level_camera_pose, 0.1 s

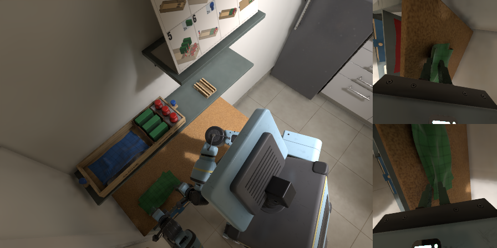R -106 1221 200, -63 70 34, -50 -70 51, 17. L -223 1220 81, -55 71 43, -51 -70 50, 17. Base. Camera 1978, -4 90 44, 100 4 0
R473805300437570534450430551017 L444805270445571543449430550017 B500500500

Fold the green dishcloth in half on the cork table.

R475802298439572533448432552000 L446802269446573542448432552000
